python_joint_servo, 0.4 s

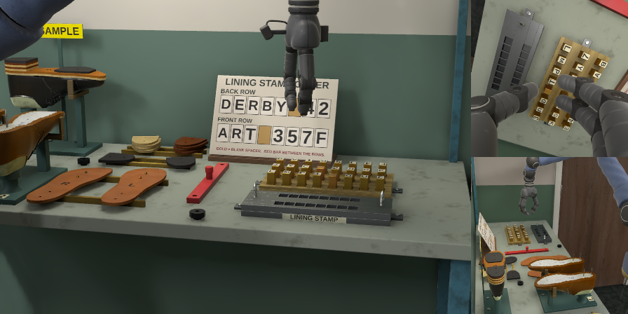R joints 8 126 -23 103 -69 32 89, 477 -799 999, 0 1 -100, 98 18 0, 23, tips 0 -26 176, 15 20 178, -15 20 178. Torso joints 532. Base. Camera -1084 -784 1294, 96 7 -25, 7 -100 -1
arm.servo_j([0.146, 2.201, -0.401, 1.799, -1.199, 0.560, 1.554])
arm.gripper.move(0.023)
arm.move_thumb(0.000, -0.026, 0.176)
arm.move_index(0.015, 0.020, 0.178)
arm.move_middle(-0.015, 0.020, 0.178)
torso.move(0.532)
base.move(0.000, 0.000, 0.000)

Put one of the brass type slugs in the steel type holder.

arm.servo_j([0.106, 2.140, -0.443, 1.629, -1.211, 0.541, 1.640])
arm.move_thumb(0.000, -0.023, 0.176)
arm.move_index(0.015, 0.023, 0.178)
arm.move_middle(-0.015, 0.023, 0.178)
